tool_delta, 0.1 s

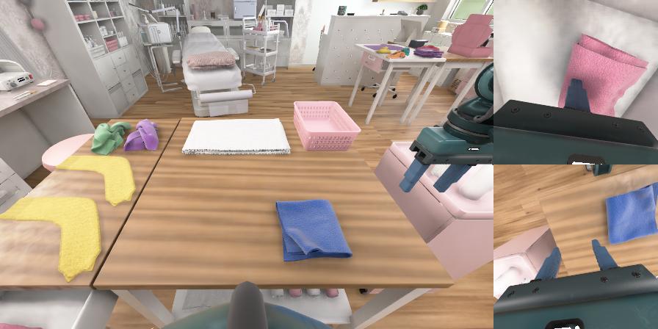R 359 288 277, 0 100 0, -100 0 1, 60. L -529 601 36, 1 100 1, -100 1 -1, 0. Base. Head 0 40. Camera 1278, 0 64 77, 100 0 0

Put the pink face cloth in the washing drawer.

R500500500 L500500501500501499500 B500500500
